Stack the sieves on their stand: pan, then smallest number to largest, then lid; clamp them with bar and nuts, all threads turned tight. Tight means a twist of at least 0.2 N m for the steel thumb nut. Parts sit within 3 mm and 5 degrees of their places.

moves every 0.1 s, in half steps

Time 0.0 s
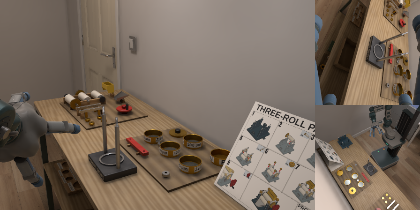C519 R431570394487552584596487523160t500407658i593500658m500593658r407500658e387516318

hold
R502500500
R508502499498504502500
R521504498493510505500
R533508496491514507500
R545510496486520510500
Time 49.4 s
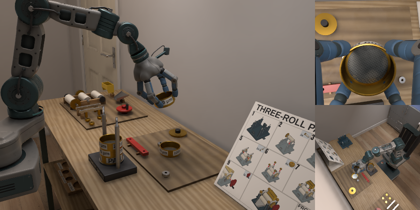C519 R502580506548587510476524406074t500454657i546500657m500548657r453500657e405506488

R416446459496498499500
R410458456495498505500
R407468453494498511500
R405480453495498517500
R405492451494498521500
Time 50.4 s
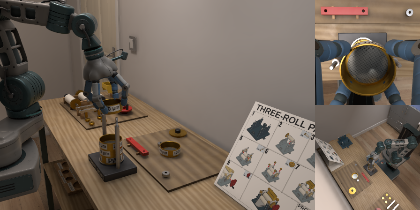C519 R459583485523597506476512404074t500454657i546500657m500548657r453500657e373506486

R495594495504500515500
R500588500504500513500
R500576500503500509500
R500556500501500506500
R500536500501500504500
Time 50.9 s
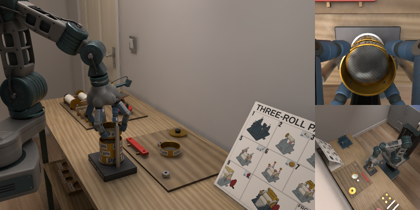C519 R459603485514599508475511404074t500454657i546500657m500548657r453500657e386504485

R500516500i476501493r524501493
R500504500i476501493r524501493
Ri476501493r524501493
Ri476501493r524501493
R500500498i476501493r524501493
R500508498500500498500i476501493r524501493
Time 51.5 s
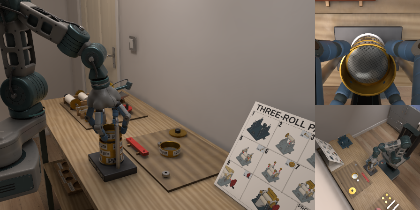C519 R459604485514599509475512404074t500454657i546500657m500548657r453500657e388504485

R500514500i476501493r524501493
R500516500500500498500i476502493r524502493
R500512500i476502493r524502493
Ri476502493r524502493
Ri476502493r524502493
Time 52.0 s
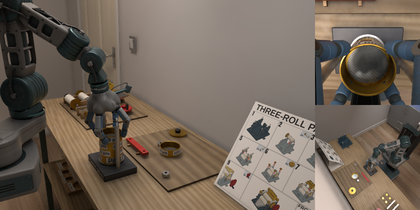C519 R459608485515598509475512404074t500454657i546500657m500548657r453500657e389504484

Ri476502493r524502493
Ri476502493r524502493
Rt500511498i482501496m500482496r518501496
Rt500504499i494500499m500494499r506500499
Rt500499500i501500500m500501500r499500500
R500498500t500497500i503500500m500503500r497500500
Rt500495500i505500500m500505500r495500500
R500498500t500482500i517500500m500517500r483500500
R500492500t500482500i517500500r483500500
R500468500500500498500t500488500i513500500m500512500r488500500
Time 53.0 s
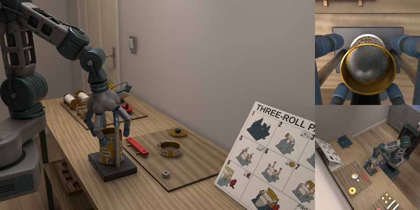C519 R459607485515598509475512404104t500438657i561500658m500562657r439500658e389504484

R500440500499500496500m500504500
R500414500497500493500m500501500
R502396500496502489500
R513392506495502485500
R530402513498504479500
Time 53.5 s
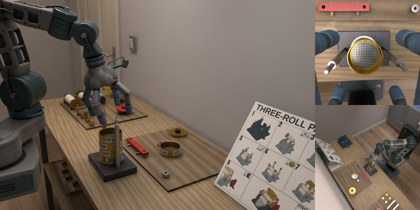C519 R460587485522597506476512404112t500434657i566500658m500566657r435500658e374506486

R563434525500506476500
R589472536505506472500
R602506542507506473500
R603528540508506475500
R595548537510508479500
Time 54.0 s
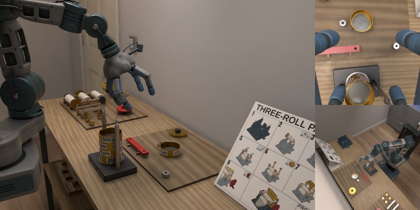C519 R482578494545589507474521406112t500434657i566500658m500566657r435500658e383504484

R590564534511508486500e583500510
R580578532510506492500
R568588528511504498500
R561596523510504502500
R555598520511506504500
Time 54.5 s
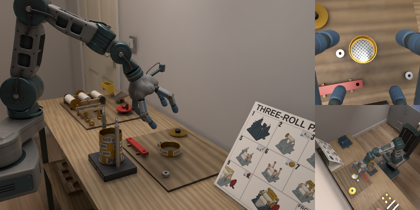C519 R503598502549586512469530410112t500434657i566500658m500566657r435500658e408507486

R547590520510504504500
R540578515507504505500
R529558509506502503500
R517538507504502501500
R508518503
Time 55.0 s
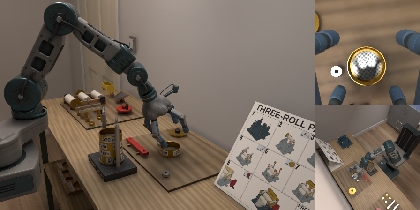C519 R512616506546587515465534413112t500434657i566500658m500566657r435500658e426513488

R504506503502500500500
hold
hold
R500518500496500513500t500506501i495500500m500495500r504500500
R500534500492500525500
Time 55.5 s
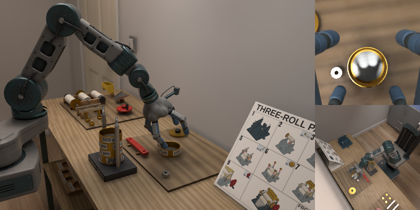C519 R512617506545588516465534413112t500435657i566500658m500566657r435500658e429515488

R504544501489500531500t500506500m500495500r505500500
R504546501489500531500t500505500i495500500m500495500r505500500
R502542500491500527500t500505500i495500500m500495500r505500500
R502536500495500519500t500505500i495500500m500495500r505500500
R502524500496500511500t500505500i495500500m500495500r505500500
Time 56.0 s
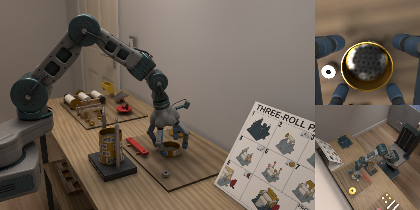C519 R512629506521598507458516410095t500444658i559500658m500558657r442500658e442522490

R500516500t500505500i495500500m500495500r505500500
Rt500505500i495500500m500495500r505500500
Rt500505500i495500500m500495500r505500500
Rt500505500i495500500m500495500r505500500
Rt500505500i495500500m500495500r505500500
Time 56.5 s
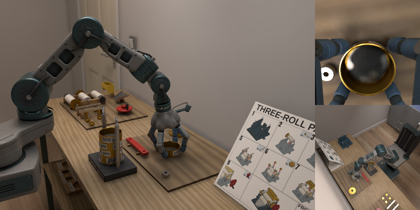C519 R512631506518598506458513410081t500451658i552500658m500551657r448500658e444524491

Rt500505500i495500500m500495500r505500500
Rt500500499i495500500m500499500r506500500
Rt500499500i499500500m500500499r501500500
Rt500507498i491500498m500490498r509500498
R500492500t500514497i482500496m500481496r518500496
R500480500t500518495i475500492m500474493r526500492
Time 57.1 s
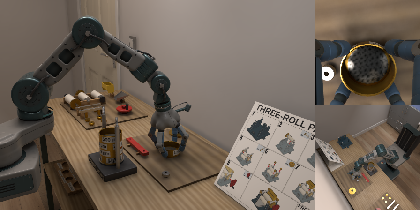C519 R512631506518598506458513410075t500455657i547500657m500549657r452500658e444523491

R500464500i476500493
R500452500
R500450500
R500458500
R500474500
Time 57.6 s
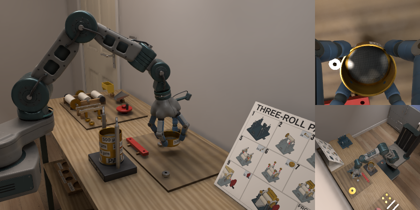C519 R512620506518598506458513410074t500455657i546500657m500548657r453500658e440519490

hold
hold
hold
R487474496501498494500
R473444489500496486500
R460416485499496480500
